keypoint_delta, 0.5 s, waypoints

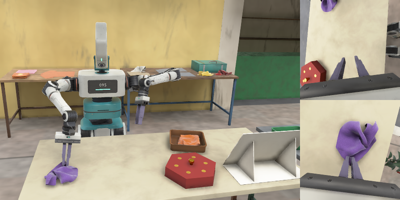R -429 778 1293, -10 98 -17, -95 -15 -29, 10. L -50 655 1598, -12 91 -40, -41 32 85, 38. Base. Camera 1606, 1 30 95, 100 -4 0

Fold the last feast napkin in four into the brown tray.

R503477515506500501514504503 L499500500 B500500500
